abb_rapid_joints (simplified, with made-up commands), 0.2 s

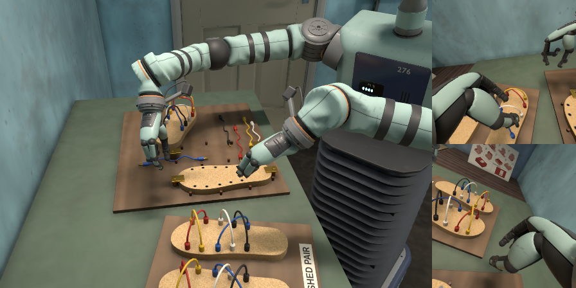R joints 78 60 -46 64 118 -76 18, 678 -274 143, -11 26 -96, 92 40 1, 12, tips 13 22 105, 13 57 105, 6 37 62. L joints 99 36 -68 83 85 -65 95, 615 -82 183, -7 -49 -87, -99 13 1, 15, tips 12 -20 105, 13 -59 105, 6 -36 62. Torso joints 172. Base. Camera 1087 258 632, -62 -56 -56, -67 74 0
T_ROB_R: MoveAbsJ [77.7,60.3,-45.6,64.2,117.6,-75.9,18.3], v10, fine, tool0;
T_ROB_R: g_MoveTo 12.2;
T_ROB_R: Set_thumb [12.7,21.7,104.5];
T_ROB_R: Set_index [12.7,56.5,105.2];
T_ROB_R: Set_middle [5.6,36.5,61.9];
T_ROB_L: MoveAbsJ [99.2,35.6,-67.8,83.3,84.7,-64.9,95.4], v10, fine, tool0;
T_ROB_L: g_MoveTo 15.2;
T_ROB_L: Set_thumb [12.2,-19.6,104.8];
T_ROB_L: Set_index [12.8,-58.6,105.2];
T_ROB_L: Set_middle [5.7,-36.2,62.4];
Set_torso [171.9];
Set_base [0.0,0.0,0.0];

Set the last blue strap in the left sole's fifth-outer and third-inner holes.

T_ROB_R: MoveAbsJ [75.1,63.0,-45.5,68.3,113.7,-75.2,12.3], v200, fine, tool0;
T_ROB_R: g_MoveTo 12.4;
T_ROB_R: Set_thumb [12.8,21.8,104.5];
T_ROB_R: Set_index [12.6,56.4,105.2];
T_ROB_R: Set_middle [5.6,36.5,61.3];
T_ROB_L: MoveAbsJ [102.4,37.7,-69.8,89.8,86.7,-72.2,102.8], v150, fine, tool0;
T_ROB_L: g_MoveTo 15.3;
T_ROB_L: Set_thumb [12.4,-19.4,104.8];
T_ROB_L: Set_index [12.7,-58.7,105.2];
T_ROB_L: Set_middle [5.7,-36.2,62.5];
Set_base [0.1,0.0,0.0];
